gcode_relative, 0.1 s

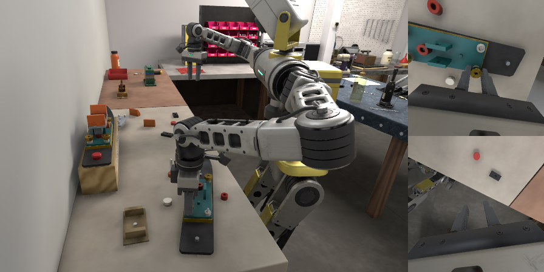R 336 -389 212, 0 0 -100, 81 -59 0, 34. L 332 339 49, 0 0 -100, 5 100 0, 24. Base. Camera 319 908 514, -3 -91 -42, -100 1 3

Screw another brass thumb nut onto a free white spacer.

T2 G91 G1 X0.0 Y0.0 Z0.0 A0.0 B0.0 C-4.3 S13.9
